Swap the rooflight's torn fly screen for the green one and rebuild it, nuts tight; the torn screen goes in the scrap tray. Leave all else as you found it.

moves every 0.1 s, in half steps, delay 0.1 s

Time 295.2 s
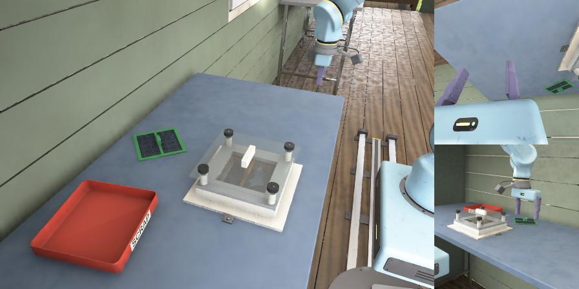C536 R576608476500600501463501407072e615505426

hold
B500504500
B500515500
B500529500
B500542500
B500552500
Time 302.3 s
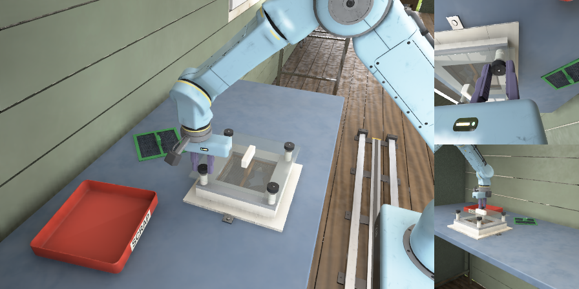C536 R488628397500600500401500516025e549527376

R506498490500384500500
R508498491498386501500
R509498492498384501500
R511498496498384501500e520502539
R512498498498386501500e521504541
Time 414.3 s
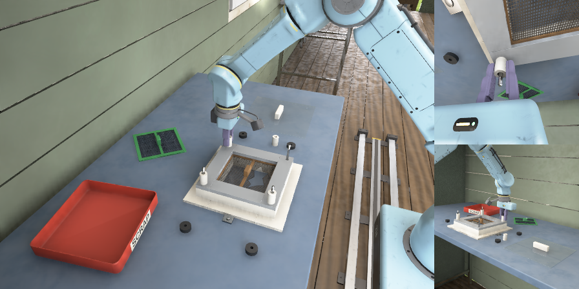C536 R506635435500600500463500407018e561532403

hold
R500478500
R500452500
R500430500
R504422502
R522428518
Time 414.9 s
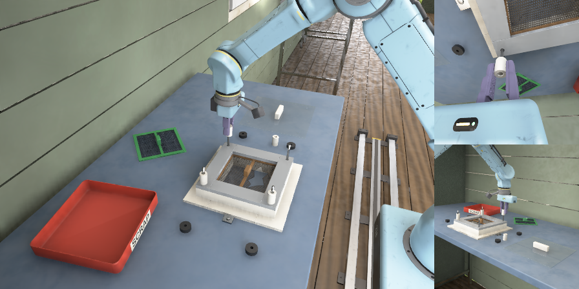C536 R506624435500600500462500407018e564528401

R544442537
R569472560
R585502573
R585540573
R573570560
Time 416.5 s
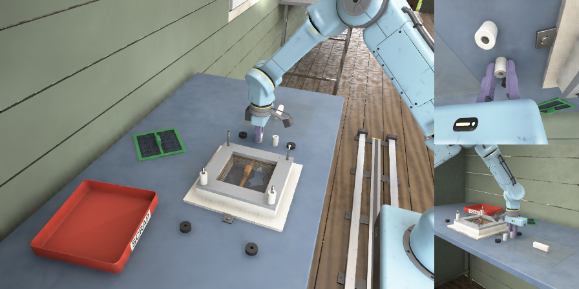C536 R531646456500600500463500407018e573537418

hold
hold
hold
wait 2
R498480497
R496456493
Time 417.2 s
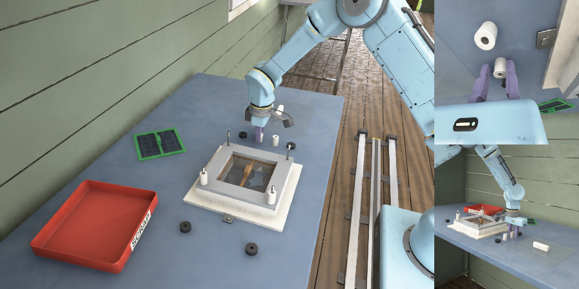C536 R531647456500600500463500407028e573537418

R496420493
R495392491
R481382471
R463394447
R444430421
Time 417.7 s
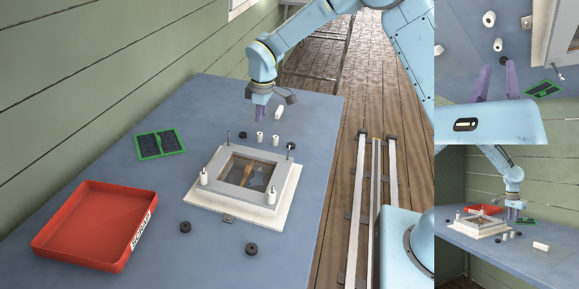C536 R529624452500600500462500407028e578525408

R432464401
R423486389
R423496389
R423500389
R422500388
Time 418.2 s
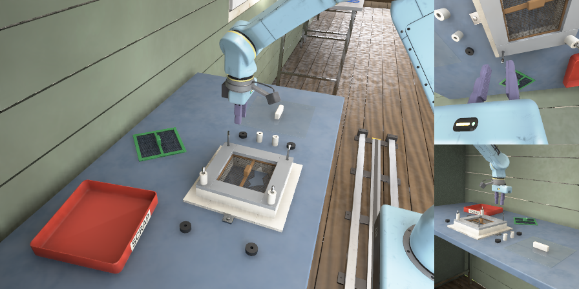C536 R511613426500600500462500407028e571518393

R423500389
R426504395
R441524416e455518477
R461548444e459526493
R481564474
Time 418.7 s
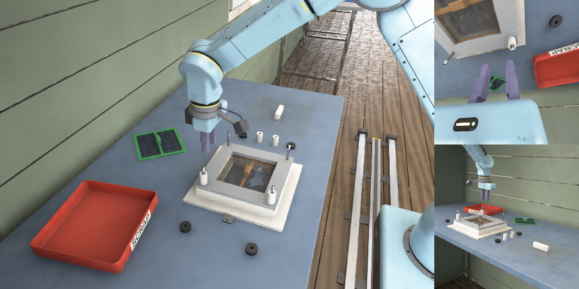C536 R492615397500600500463500407028e559521381

R495566491
R500564500
R500556500
R500538500
R500518500
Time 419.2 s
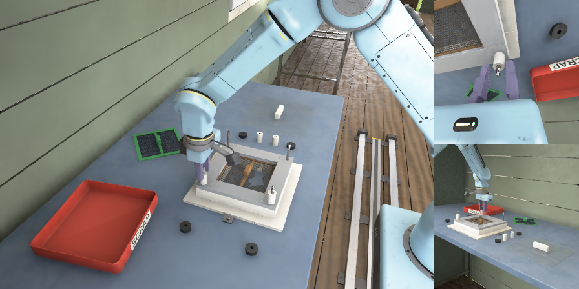C536 R489632394500600500462500407028e551528383

R500506500
hold
hold
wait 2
R502500503
R504500507500500500472
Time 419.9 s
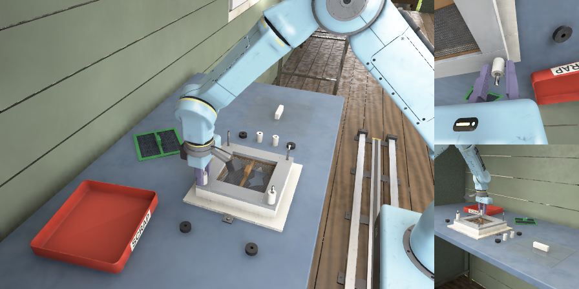C536 R489635394500600500463500407028e550529383

hold
hold
hold
hold
hold
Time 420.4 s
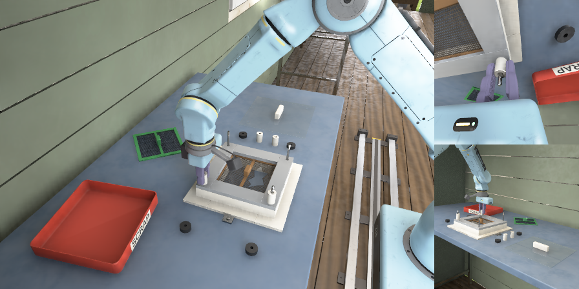C536 R490635395500600500463500407018e550529384

hold
hold
R500478500
R500454500
R500430500
R500424496
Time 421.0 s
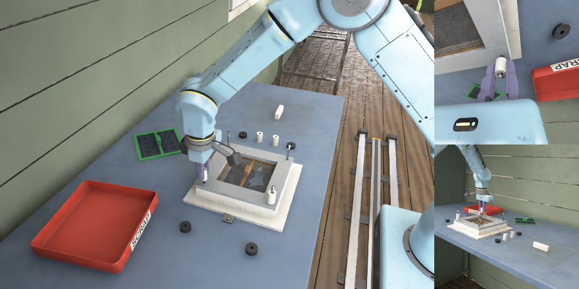C536 R490630395500600500462500407018e552527383

R501428474
R502440443
R504470410
R506502389
R505540391
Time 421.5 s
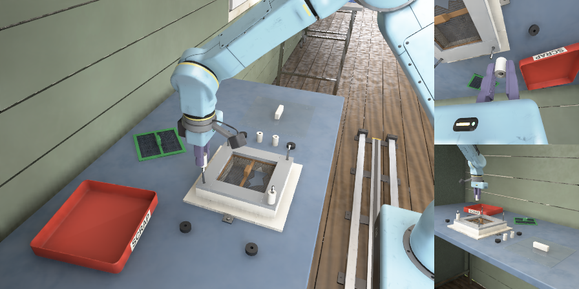C536 R491614383499600500462500407018e559518375

R505570407
R503598441
R502610471
R501598490
R501574497e461540508
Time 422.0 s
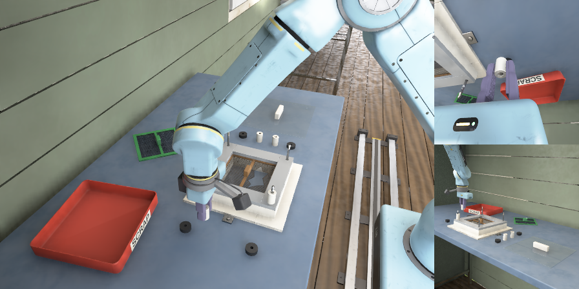C536 R492634363500600500463500407018e549524367

R500546500e474526508
R501528502e484516504
R500512500
hold
hold
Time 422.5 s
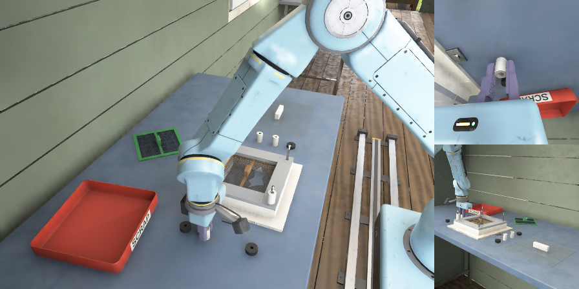C536 R492646362500600500463499407018e542531368

R500500500500500500510
hold
hold
hold
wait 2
R498482497
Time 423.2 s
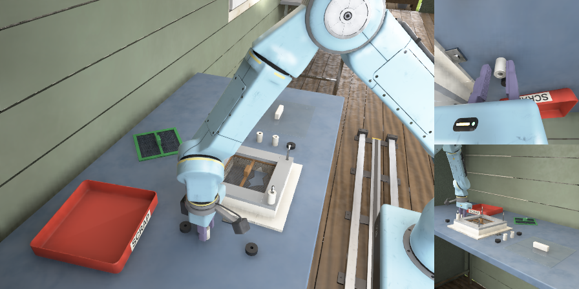C536 R492646362500600500463500407028e542531368

R496460493
R499426494
R505400502
R528388512
R551394521
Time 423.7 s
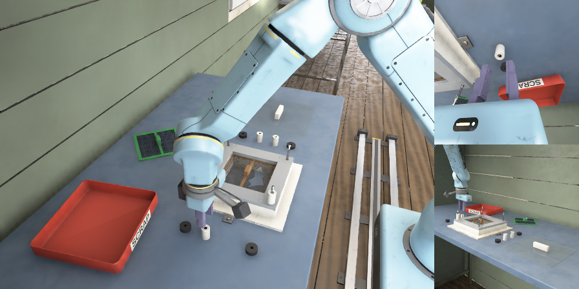C536 R492631362499600500462500407028e550523366

R580424535
R603456543
R614484548
R614500548
R591524538
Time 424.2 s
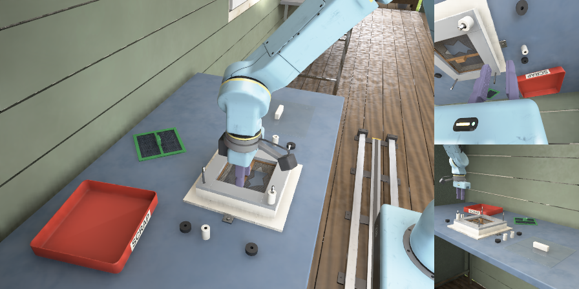C536 R514614372499600500462500407028e574507367

R560548525
R528562514
R510566506
R500564500
R499558498
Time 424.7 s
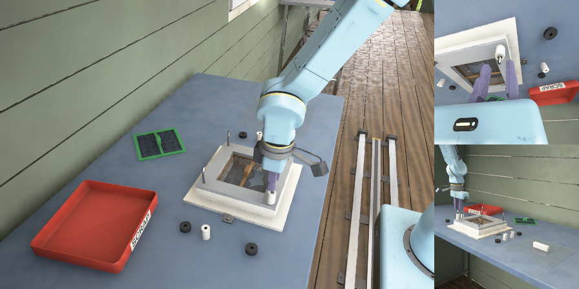C536 R529626378500600499463499407028e575508371

R500538500
R500520500
hold
hold
hold
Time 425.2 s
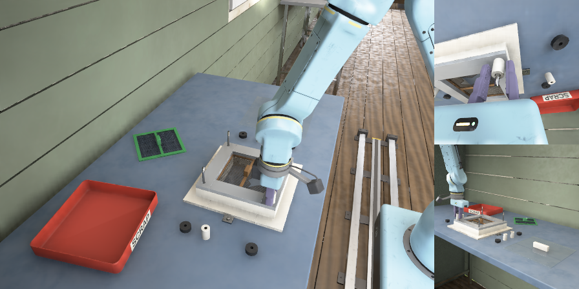C536 R529635378500600500463499407028e567512373

hold
hold
R502500503
R502500508500500500472
hold
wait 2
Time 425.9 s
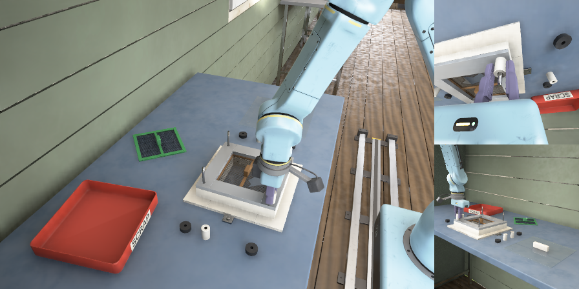C536 R529635379500600500463500407019e568512374

hold
hold
hold
hold
R500478500
R500454500
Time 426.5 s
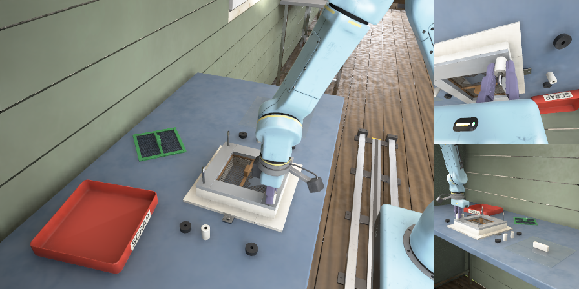C536 R529635379500600500463500407018e568512374

R502432499
R498424497
R478428482
R456442463
R431472443
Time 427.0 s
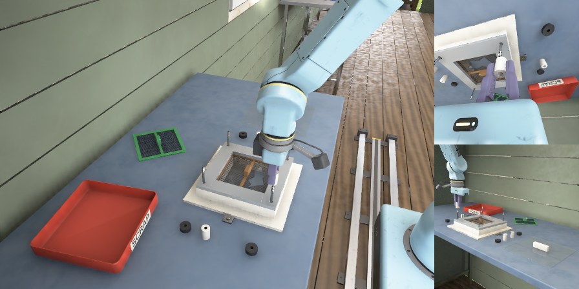C536 R527618377499600500462500407018e580505368

R416502428
R414540429e417540496
R426570439500500500500e407552498
R453598462e408556499
R478612482e415558500
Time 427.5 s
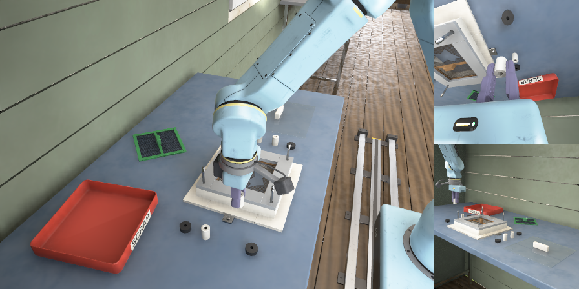C536 R507622360500600500463500407018e564512364

R493600495e432552502
R499576498e452540500
R503548501e469528499
R503528501e484516500
R501512502
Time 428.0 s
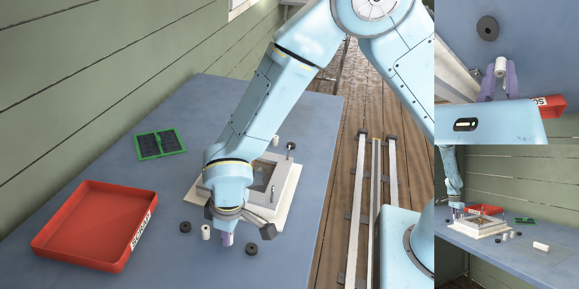C536 R504645357500600500463500407018e548525364

hold
hold
hold
R500500500500500500510
hold
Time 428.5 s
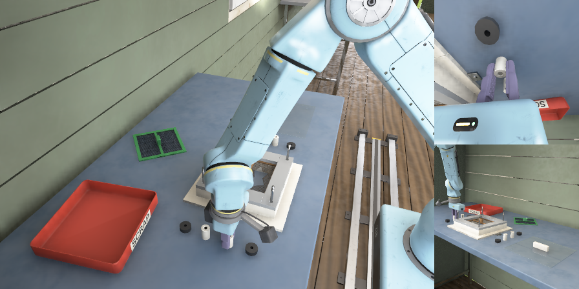C536 R504646358500600500463500407018e547526364

hold
hold
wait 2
R500484496
R498460492
R497424495
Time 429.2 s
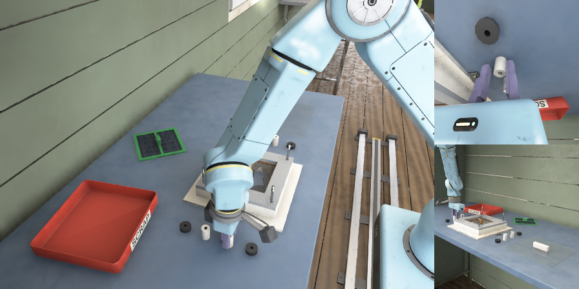C536 R504645357500600500463500407028e547525364

R500398504500500500503
R510386526
R518396552500500500503
R525424585
R533456608500500500504
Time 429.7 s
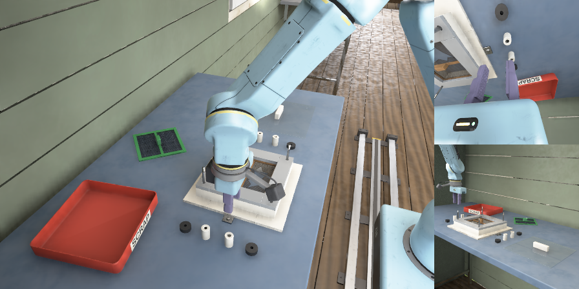C536 R506619362500600500462500407033e565512365

R538484619
R541496624499500498503
R540500627
R539502625500500500504
R538502623
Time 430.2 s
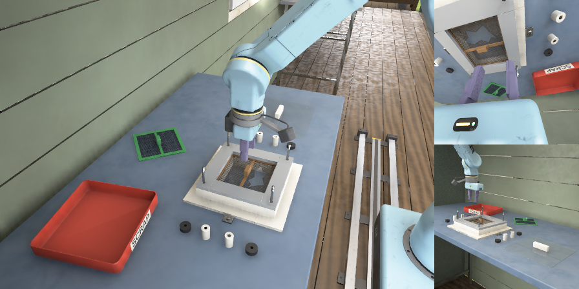C536 R515614394500600500463500407040e575510377

R538504619
R530524593e508520555
R518548561
R508570530
R502582508
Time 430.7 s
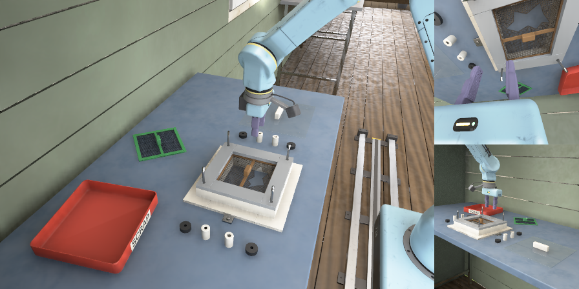C536 R524619422500600500463500407045e577514391

R500582500
R499574498
R500548500
R502524499
hold
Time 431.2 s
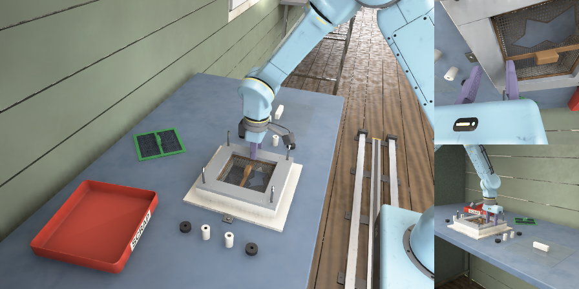C536 R524638423500600500463500407045e569523399

hold
hold
hold
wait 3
R500500504
R502500508500500500460
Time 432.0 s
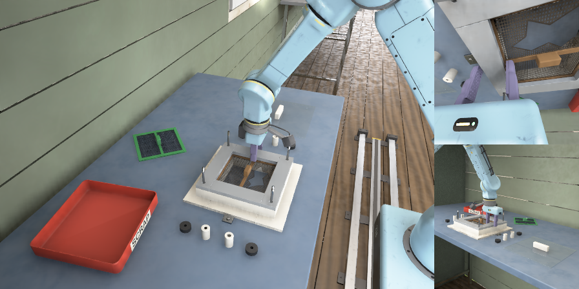C536 R524639423500600500463500407045e568524399

R503500505500500500460
R501500502500500500460
R500500500500500500464
hold
hold
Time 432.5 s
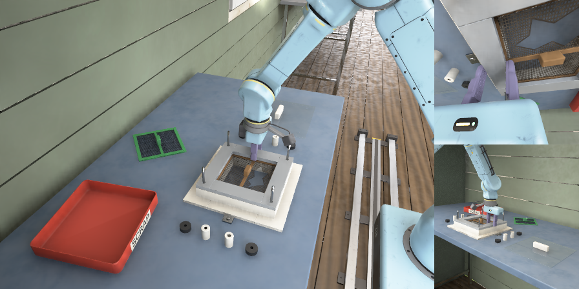C536 R524639424500600500463500407035e569524399

hold
hold
R500484500
R500466500
R500448500
R500436500
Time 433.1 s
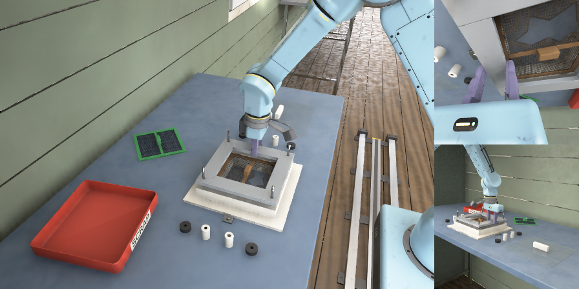C536 R524634424500600500463500407035e570522398

R499430498
R497432495
R488436475
R478444446
R463466411
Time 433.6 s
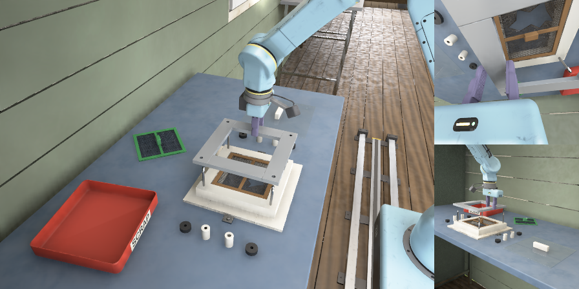C536 R523616420500600500462500407035e577514390

R456490389
R451500381
R451500381
R450500379
R449500377
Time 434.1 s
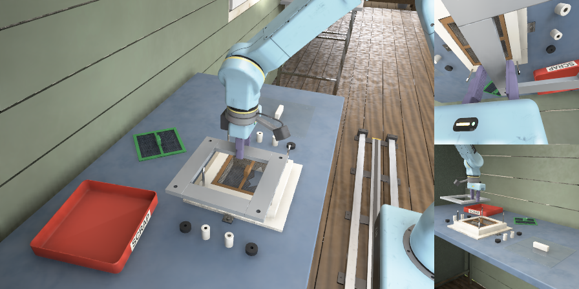C536 R511614390500600500462500407035e573510376

R450498379
R450500379e464510461
R450504379e459516461
R450512384e453522458
R457540396
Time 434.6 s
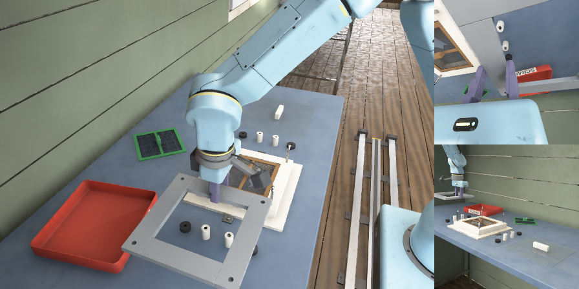C536 R497614356500600500462500407035e563513364

R464572412
R477602447500500500500
R488616475
R496604493
R500578500
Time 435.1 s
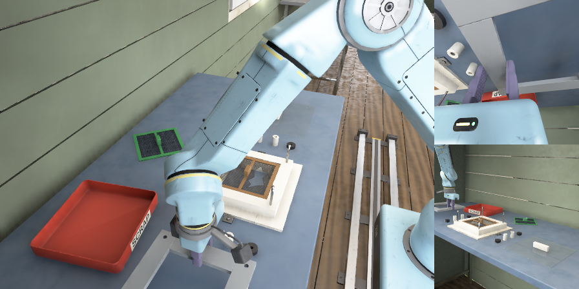C536 R491638339501600500462500407035e546525355

R502550503
R502528503
R501512502
hold
hold
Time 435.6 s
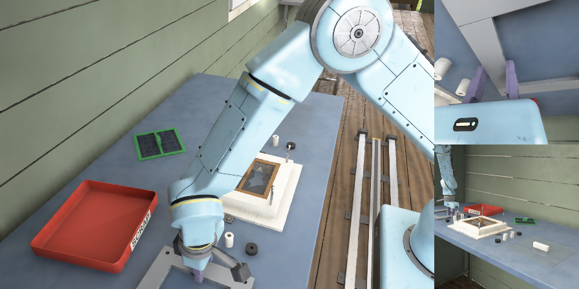C536 R491648339500600500463500407035e539532354

hold
R500500500
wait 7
R500500500500500500511
hold
hold
hold
hold
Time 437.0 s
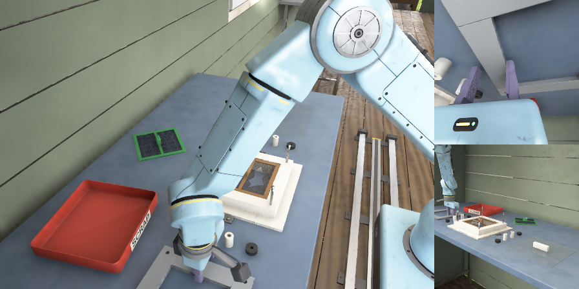C536 R491648339500600500463500407046e539532354

hold
R498484497
R496464493
R497432495
R501404502500498500500
R509390516500490500500
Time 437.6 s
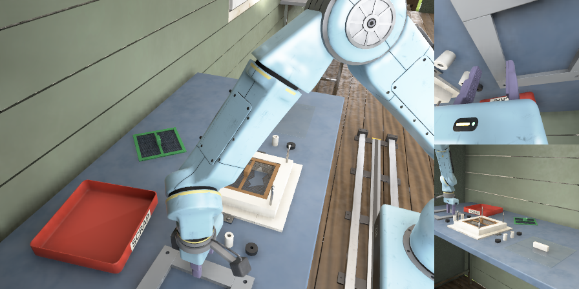C536 R490640339500600500463500407046e543528354

R516390532500478500495
R527412563500460500500
R539442588499442498491
R547472607499432498500
R552490611500426500495
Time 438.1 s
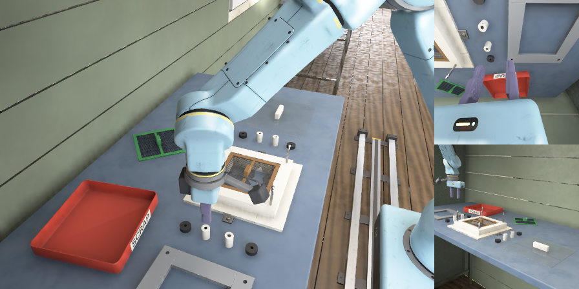C536 R496615352500600500491500400037e560514363

R552498611500424500500
R551500614500424500496
R551500614500426500500
R552500611500426500496
R551502609500426500500e549504566
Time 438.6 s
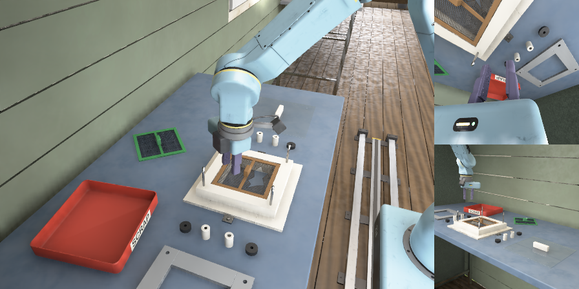C536 R510614383500600500557500418028e573511379

R547506607500430500500e545510567
R537524585500444500500e527516556
R524548555500462500500
R513570527500482500500
R504578507
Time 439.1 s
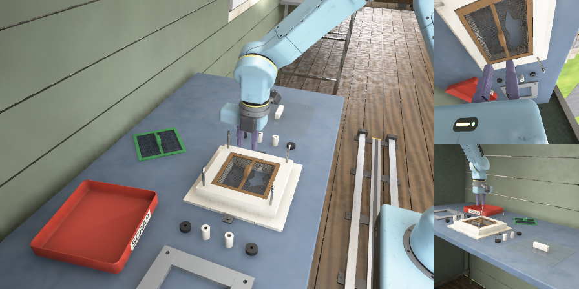C536 R520619407500600500592500460024e581515396

R499580498
R499572498500500500500
R500548500
R500522500
R500506500
